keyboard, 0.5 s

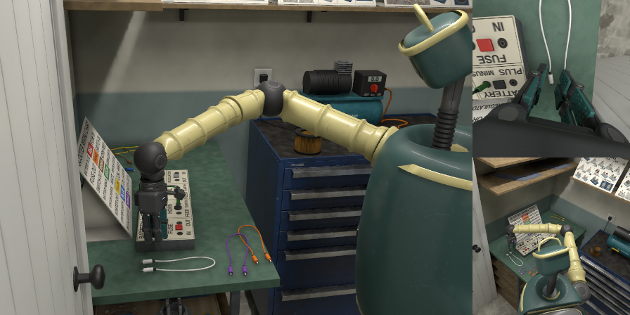R -197 721 1152, 4 100 -2, -21 -1 -98, 26. Base. Camera 813, 1 38 92, 100 -4 0

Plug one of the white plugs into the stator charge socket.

> a1 f14 q13 j2
